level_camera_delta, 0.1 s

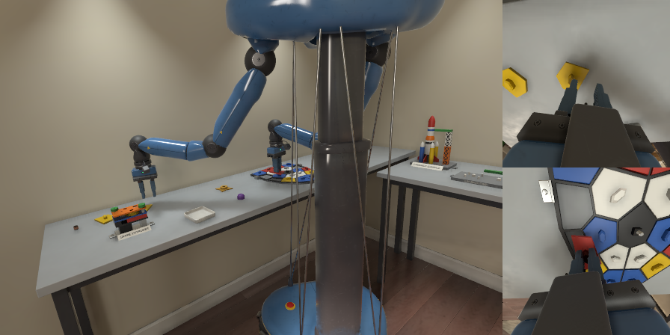R 109 383 1338, 0 100 1, 71 -1 70, 12. L -478 382 1084, 0 100 0, 95 -1 30, 34. Base. Camera 445, -2 26 96, 100 8 0

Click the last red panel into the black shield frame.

R491513492499487501488 L478511485500496500500 B500500500
